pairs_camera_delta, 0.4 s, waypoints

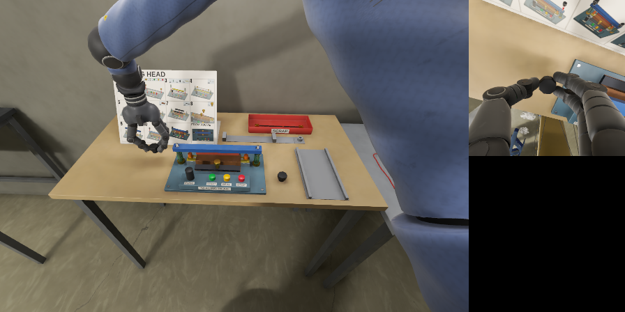R -296 -37 738, 0 72 69, 98 -15 16, 24, tips 0 -25 176, 15 21 178, -15 22 178. Base. Head -4 43. Camera 573, 0 -72 -69

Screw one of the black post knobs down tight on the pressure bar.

position x=+61 y=-37 z=-41 rotation rx=-0.2 ry=-29.2 rz=-27.7 grip=-15 thumb thumb_x=+0 thumb_y=+14 thumb_z=-5 index index_x=+0 index_y=-10 index_z=-3 middle middle_x=+0 middle_y=-11 middle_z=-4 | base forward=+0 left=+0 turn_left=+0.1
